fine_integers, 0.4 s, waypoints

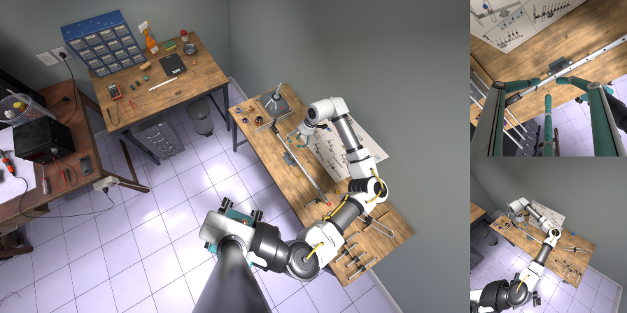R 592 -149 166, 0 0 -100, -99 17 0, 38, tips 0 -26 199, 23 11 200, -22 12 200. Base. Camera 73 15 1034, 33 13 -93, 36 -93 0
59222,-14943,16601,-20235,23956,-3,3835,0,-2634,19947,2263,1150,19967,-2213,1165,19966,0,0,0

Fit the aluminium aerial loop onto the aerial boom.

53155,-28830,15048,-20068,24137,53,4524,0,-2822,19934,2537,1418,19976,-2530,1451,19978,-5,9,1
